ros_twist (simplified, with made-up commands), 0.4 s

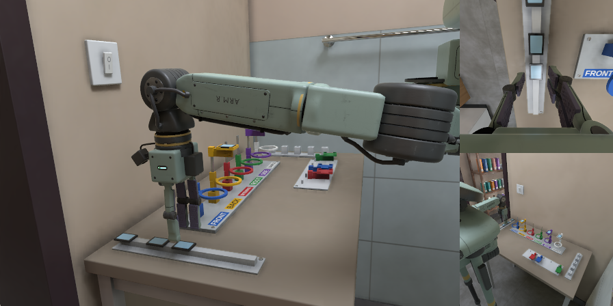R 652 353 61, 0 0 -100, 6 -100 0, 43. Base. Camera 313 834 324, 42 -88 -22, -90 -42 -5

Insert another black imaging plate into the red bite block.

twist: {linear: {x: -0.003, y: 0.001, z: -0.007}, angular: {x: 0.00, y: 0.00, z: 0.00}}
gripper: {position: 0.043}
cmd_vel: {linear: {x: 0.000, y: 0.000}, angular: {z: 0.000}}
